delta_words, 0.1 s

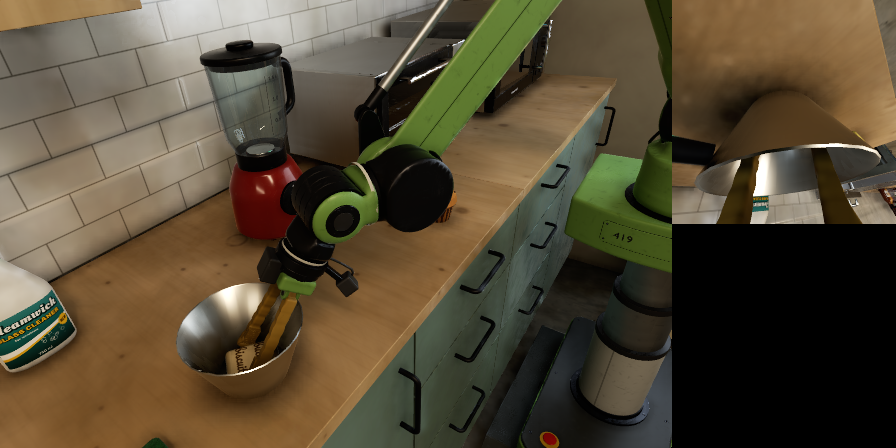R -165 470 415, -52 84 -16, 29 0 -96, 55. Camera 495, -5 53 85, 100 9 0

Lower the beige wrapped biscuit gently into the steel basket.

R down 3 tipaway 0 open 11
